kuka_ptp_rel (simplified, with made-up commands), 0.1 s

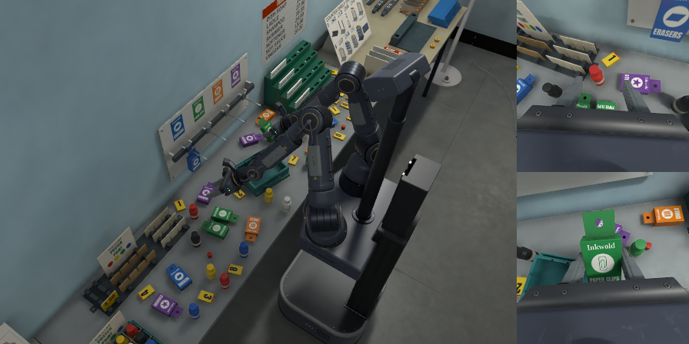R joints -46 36 -40 123 32 -12 -19, 513 -146 161, 68 -1 -73, -4 -100 -2, 53. L joints -57 56 -67 123 20 -13 8, 519 260 162, 67 40 -62, 35 -91 -22, 64. Torso joints 512. Base. Camera -203 1014 1533, 35 -53 -77, -83 -56 0

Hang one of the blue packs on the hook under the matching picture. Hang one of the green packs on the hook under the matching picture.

R: PTP_REL {A1 -1.08, A2 1.67, A3 2.93, A4 0.56, A5 2.47, A6 -5.82, A7 0.13}
R: GRIP(50.4)
L: PTP_REL {A1 1.70, A2 -2.30, A3 0.07, A4 -0.64, A5 -1.39, A6 3.89, A7 -1.10}
